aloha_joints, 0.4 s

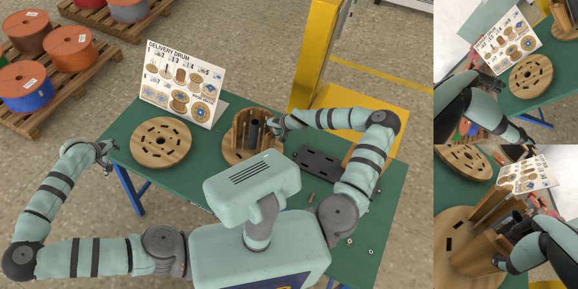R joints 99 68 -115 105 -113 26 -146, 514 -212 181, -1 1 -100, 86 50 0, 15, tips 13 26 104, 17 53 105, 4 54 104. L joints 80 114 -73 121 121 -58 23, 398 380 346, 0 0 -100, -94 34 0, 81, tips 13 10 103, 18 -89 104, 3 -90 105. Torso joints 346. Base. Camera -258 133 1289, 57 -9 -82, -18 -98 -1
[1.404, 1.988, -1.271, 2.110, 2.109, -1.017, 0.397, 1.00, 0.013, 0.010, 0.103, 0.018, -0.089, 0.104, 0.003, -0.090, 0.105, 1.725, 1.187, -2.011, 1.831, -1.977, 0.461, -2.547, 0.18, 0.013, 0.026, 0.104, 0.017, 0.053, 0.105, 0.004, 0.054, 0.104, 0.346, 0.000, 0.000, 0.000]

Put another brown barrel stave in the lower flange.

[1.404, 1.988, -1.271, 2.110, 2.109, -1.017, 0.398, 1.00, 0.013, 0.010, 0.103, 0.018, -0.089, 0.104, 0.003, -0.090, 0.105, 1.708, 1.193, -2.000, 1.837, -2.016, 0.456, -2.506, 0.00, 0.015, 0.043, 0.098, 0.017, 0.041, 0.101, 0.004, 0.048, 0.102, 0.346, 0.000, 0.000, 0.000]
